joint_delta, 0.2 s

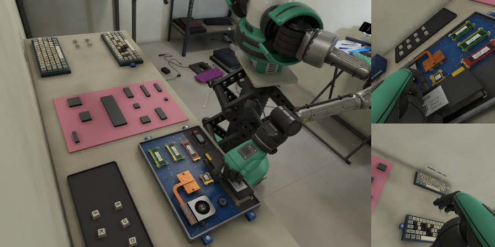R joints 108 41 -69 113 -109 99 -113, 490 -86 290, 0 0 -100, 100 0 0, 96, tips 15 -12 123, 21 106 124, 4 106 125, -13 107 122, -28 104 102. L joints 98 132 -103 124 74 -43 19, 298 541 37, -1 -4 -100, -94 -35 2, 30, tips 16 -16 110, 16 -77 110, 6 -45 63, -10 -42 56, -22 -42 51. Torso joints 215. Base. Camera 568 937 620, -21 -71 -67, -98 16 14

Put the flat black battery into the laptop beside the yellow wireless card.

L498497489489514513480485t500489498i502511497m500500500r500500500l501501500 B500500500
